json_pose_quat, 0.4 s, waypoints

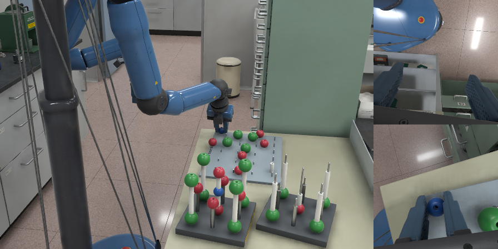R 488 61 31, 24 37 -90, 84 -54 0, 25. L 196 216 148, 0 0 -100, 54 84 0, 94. Base. Camera -114 -1432 761, 27 87 -41, 96 -29 0
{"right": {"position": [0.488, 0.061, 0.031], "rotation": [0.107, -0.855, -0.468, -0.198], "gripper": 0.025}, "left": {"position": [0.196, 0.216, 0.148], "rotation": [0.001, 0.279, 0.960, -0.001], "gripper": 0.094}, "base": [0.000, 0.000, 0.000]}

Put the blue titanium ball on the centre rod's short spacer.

{"right": {"position": [0.490, -0.067, 0.094], "rotation": [0.107, -0.857, -0.463, -0.200], "gripper": 0.019}}
